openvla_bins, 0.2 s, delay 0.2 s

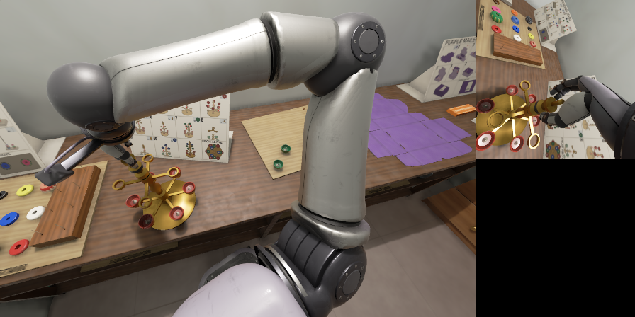R -243 1 346, 1 59 80, -81 -46 35, 37, tips 12 15 104, 20 64 105, 5 64 105, -8 34 55. Base. Head -31 54. Camera 557, 0 -59 -81

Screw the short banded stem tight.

128 128 129 129 79 60 90 128 132 128 128 124 128 128 125 128 128 128 128 128 128 128 128 128
